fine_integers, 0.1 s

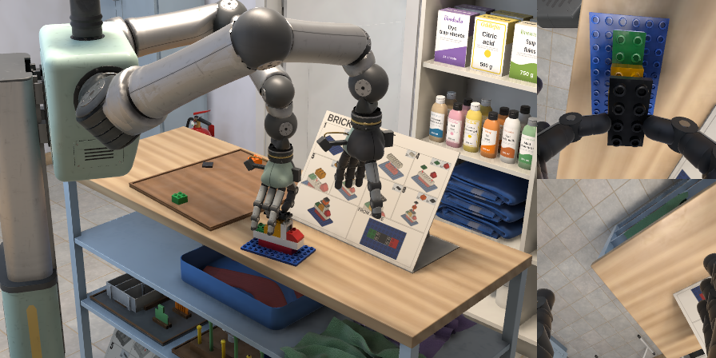R 550 -302 1143, 0 0 -100, 0 100 0, 126, tips 0 -75 145, 23 74 147, 0 74 147, -23 74 147. L 479 22 957, 0 1 -100, 76 65 1, 25, tips 0 23 129, 23 -78 145, 0 -20 130, -23 -78 145. Base. Camera -65 -1720 1835, 26 88 -39, 96 -28 1
55004,-30223,114260,2,-31397,-5,12610,0,-7532,14509,2303,7365,14673,0,7365,14673,-2303,7364,14673,47877,2172,95715,13050,28559,128,2486,0,2252,12930,2303,-7839,14456,0,-2003,13030,-2303,-7784,14498,0,0,0

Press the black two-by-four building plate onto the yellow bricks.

54998,-30299,114245,0,-31408,1,12610,0,-7528,14510,2303,7360,14675,0,7360,14675,-2303,7360,14675,47856,1912,95339,13008,28469,581,1035,0,1176,12397,2303,-7804,14472,0,-404,12256,-2303,-7830,14514,-3,-1,-3
